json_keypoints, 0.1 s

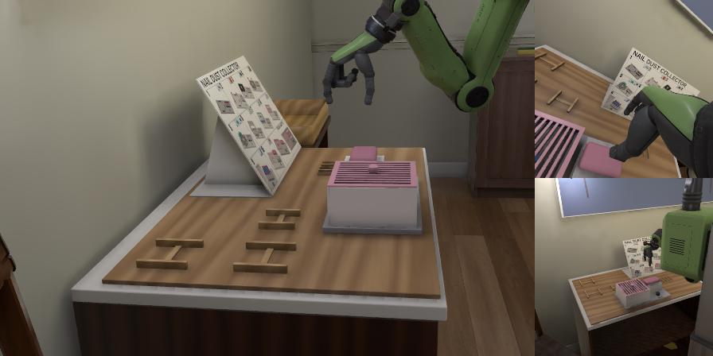R 407 -260 1001, 4 3 -100, 83 -56 1, 44, tips 15 6 125, 15 87 126, 7 44 74, -10 40 66. Base. Camera 842 960 1238, -19 -93 -30, -97 22 -6
{"arm": {"points": [402.4, -262.8, 1121.3, 379.9, -241.6, 1001.0, 433.3, -277.6, 1001.9], "thumb": [14.7, 6.2, 124.5], "index": [15.0, 87.3, 125.6], "middle": [6.5, 43.8, 74.3], "ring": [-9.9, 40.4, 65.7]}, "base": [0.0, 0.0, 0.000]}

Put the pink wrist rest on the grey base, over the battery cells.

{"done": true}
